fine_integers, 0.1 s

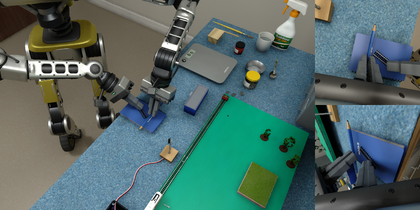R 368 283 31, 36 68 -64, -30 -56 -77, 0. L 409 327 38, 24 -24 -94, -70 -71 0, 6. Camera 934 239 770, -60 12 -79, 18 98 1
36848,28310,3136,-22098,5495,-2599,0,40926,32652,3850,27512,-11271,4834,623

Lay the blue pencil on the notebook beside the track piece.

36826,28230,2818,-22157,5531,-2561,0,40880,32662,2919,27465,-11367,4818,594
